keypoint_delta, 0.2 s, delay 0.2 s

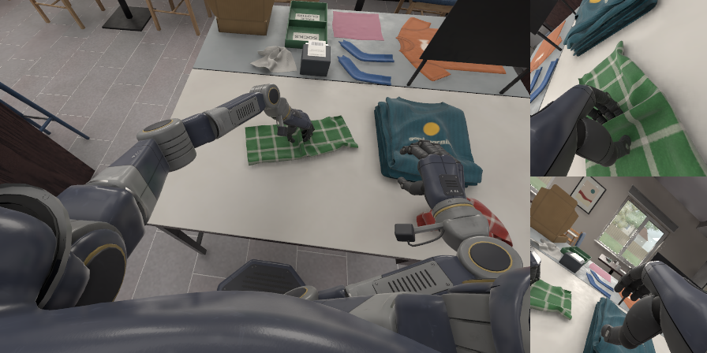R 322 439 259, 3 77 64, 3 -64 76, 52, tips 15 13 124, 21 80 125, 4 81 125, -13 81 122, -28 83 110. L 117 647 497, 2 100 0, -98 2 -21, 30, tips 16 -31 122, 21 -75 125, 4 -77 124, -13 -79 122, -27 -79 110. Base. Head 8 62. Camera 1461, 0 88 47, 100 0 0

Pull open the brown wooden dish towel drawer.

R500500500t500500500i500500500m500500500r500501500l500500500 L499502499496499500505499502t499506502i500504500m500505500r500509500l500506499 B500500500
